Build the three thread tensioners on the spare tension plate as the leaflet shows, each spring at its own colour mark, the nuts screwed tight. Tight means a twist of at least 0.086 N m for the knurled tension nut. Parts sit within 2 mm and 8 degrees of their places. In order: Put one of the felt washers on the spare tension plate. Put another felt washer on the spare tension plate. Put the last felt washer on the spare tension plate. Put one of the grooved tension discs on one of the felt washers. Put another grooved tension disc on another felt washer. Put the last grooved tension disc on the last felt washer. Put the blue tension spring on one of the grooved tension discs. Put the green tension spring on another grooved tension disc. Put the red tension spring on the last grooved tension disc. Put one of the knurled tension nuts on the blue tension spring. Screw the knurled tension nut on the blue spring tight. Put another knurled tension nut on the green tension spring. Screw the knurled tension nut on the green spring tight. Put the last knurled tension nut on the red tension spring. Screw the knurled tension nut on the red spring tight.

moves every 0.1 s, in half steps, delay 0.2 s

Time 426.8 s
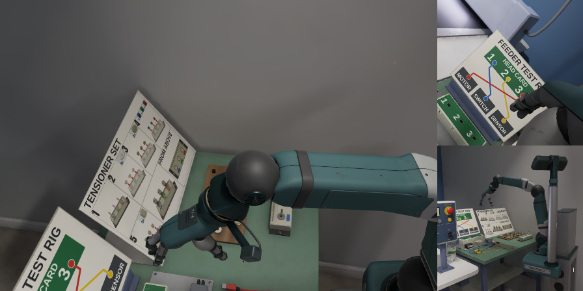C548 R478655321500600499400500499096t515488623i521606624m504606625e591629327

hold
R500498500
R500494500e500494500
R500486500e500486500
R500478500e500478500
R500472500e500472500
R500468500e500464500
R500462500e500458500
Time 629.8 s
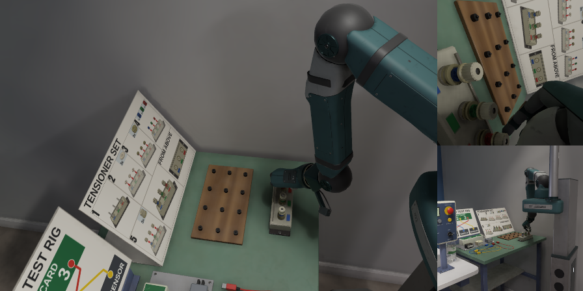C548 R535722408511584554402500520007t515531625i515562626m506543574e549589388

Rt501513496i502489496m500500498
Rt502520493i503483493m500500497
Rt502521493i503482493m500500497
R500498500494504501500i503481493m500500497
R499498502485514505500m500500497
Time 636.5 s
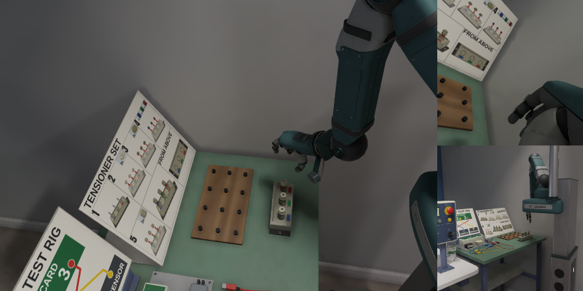C548 R535697409492598521432480571041t515508624i515585625m507543574e561563381

R500500500500500500500
hold
hold
hold
hold
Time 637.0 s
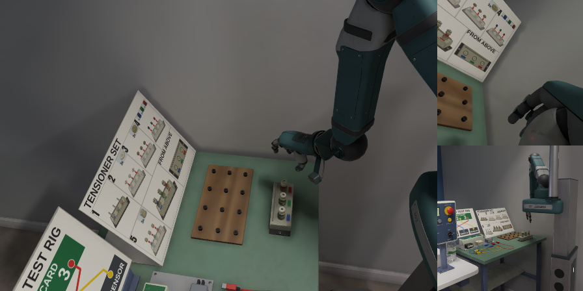C548 R535696409493597522430480569041t515508624i515585625m507543574e561562380

hold
hold
hold
hold
hold
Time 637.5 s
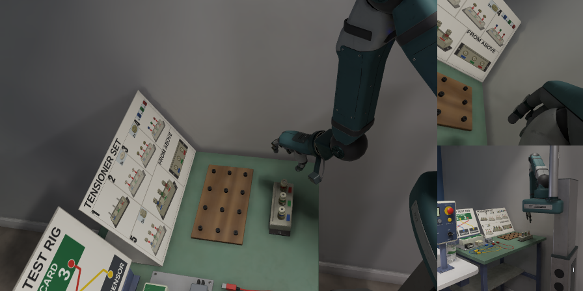C548 R535696409493597522431480569041t515508624i515585625m507543574e561562380

done
